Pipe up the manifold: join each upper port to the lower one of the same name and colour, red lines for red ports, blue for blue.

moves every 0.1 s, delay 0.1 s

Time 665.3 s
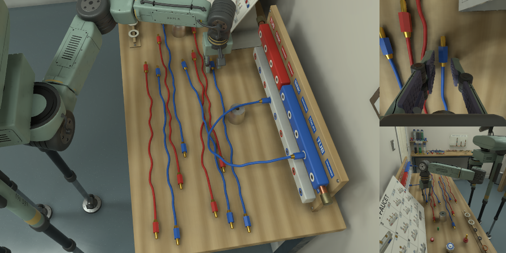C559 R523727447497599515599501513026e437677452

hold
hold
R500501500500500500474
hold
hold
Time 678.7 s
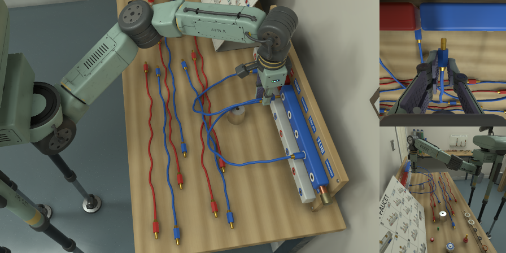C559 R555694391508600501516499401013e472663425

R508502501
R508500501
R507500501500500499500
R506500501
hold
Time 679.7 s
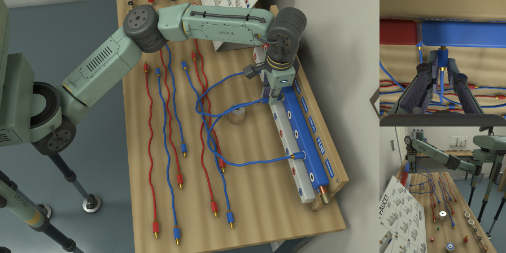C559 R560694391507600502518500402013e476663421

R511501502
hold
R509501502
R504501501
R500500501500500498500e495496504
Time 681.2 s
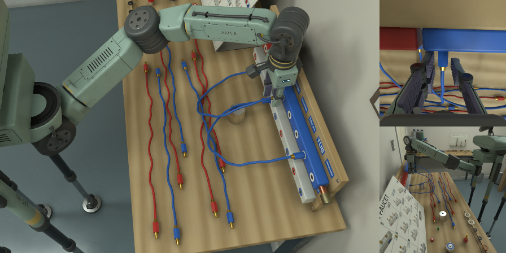C559 R561694391507600501518500402026e476663421

R475482495500508500500
R466486491500517500500e481493517
R468495486500524500500e484499517
R472504479500528501500e491506513
R478511476500530501500e497511509
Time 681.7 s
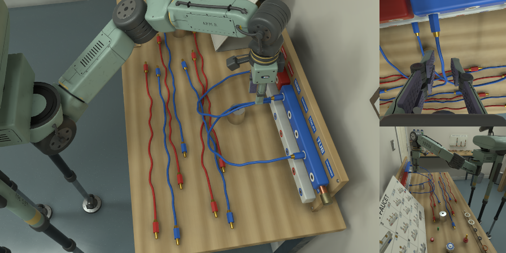C559 R547687387509600500496500400026e469660427

R483515476500531501500e500513506
R485517477499531501500e504515504
R486518479499530501500e504516504
R487520481500530500500e500509504
R488522483500530500500e498505504
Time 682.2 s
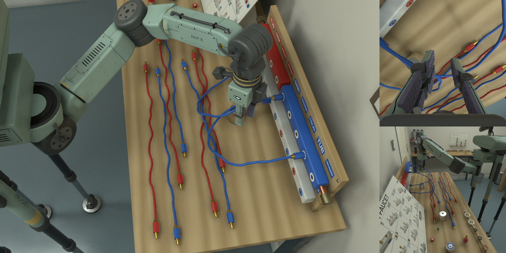C559 R538695375507600496443500418026e469667431

R488524485499529501500e500509504
R487526486499529501500
R487528487500529500500e503521505
R488528488500528500500e499509504
R490524491499522500500e496502504
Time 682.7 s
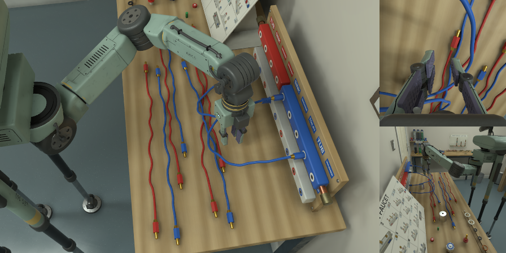C559 R531709366503600493408500462026e469674433

R491519493499516500500
R494514495500509500500
R497510497500504500500
R498505498
hold
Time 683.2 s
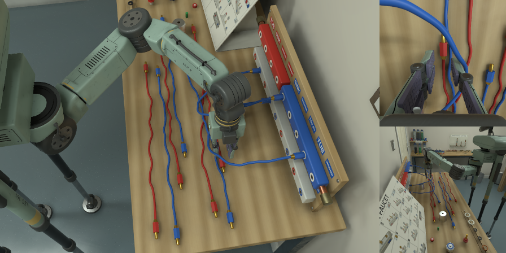C559 R527719363502600492401501488026e468677435

hold
hold
R500510501504499501500
R500520502508498501500
R500520501507498501500
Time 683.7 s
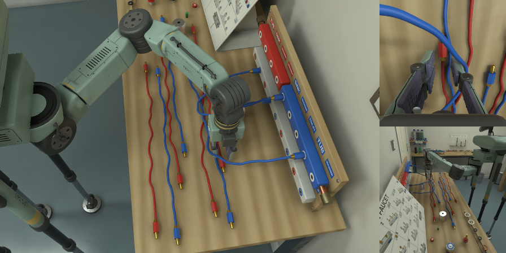C559 R527722363501600496401500487026e469677434

R501514500e503499497
R506507501
R510502501
R510501501
R508502501
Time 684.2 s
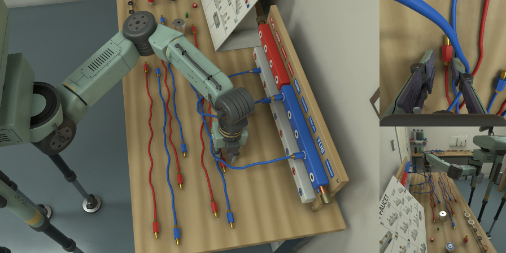C559 R530727363500600500401500485026e472677432

R505503501496500499500
R502504502491500498500
R500505502489500498500
R500505502490500499500
R500503501494500499500
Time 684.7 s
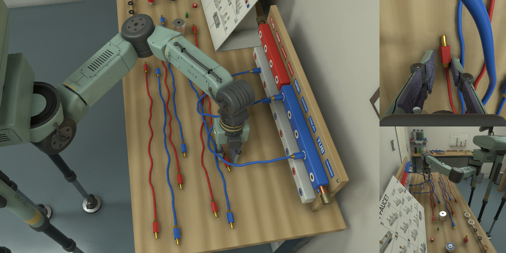C559 R531728364502599488401500485026e469683435

hold
hold
hold
hold
R500501500500500500474
hold
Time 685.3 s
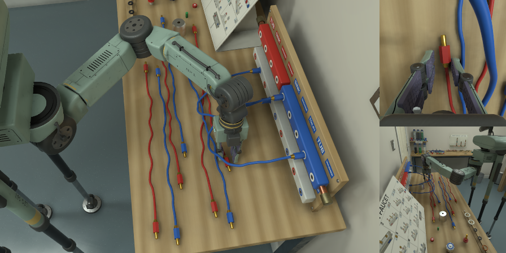C559 R531729364503599484401500485026e467685437

hold
hold
hold
R500501499
hold
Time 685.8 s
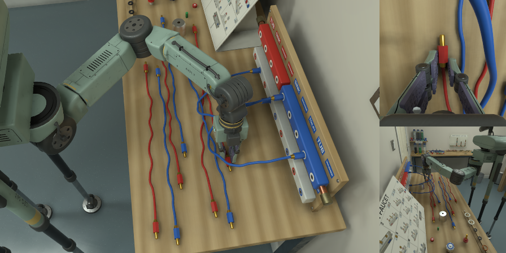C559 R531729364503599484401501485015e467685437

hold
R500500500
R503492501
R506482502500499501500e502487496
R507478503500490500500
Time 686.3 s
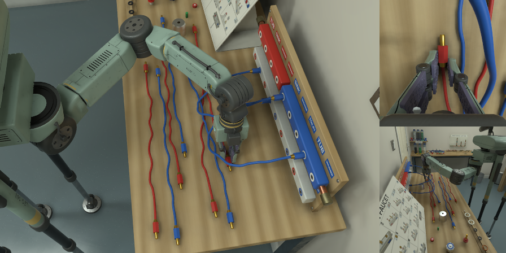C559 R532727365503599484401500485014e468685437

R508481503500480500500
R509484504500473500500
R509486504500471500500e497483498
R508487504500469500500e496481498
R508489504500470500500
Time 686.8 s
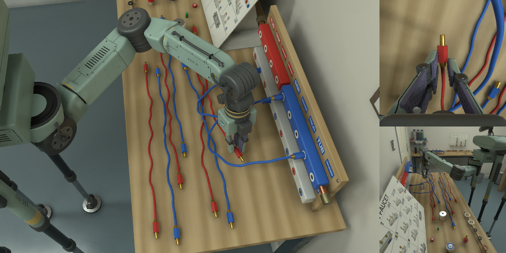C559 R536717366508599486414500450014e467676436

R509490505500470500500
R510491506501470500500
R510492507501469500500e499483494
R510494508500469499500e498484495
R512497509500469499500e500487494
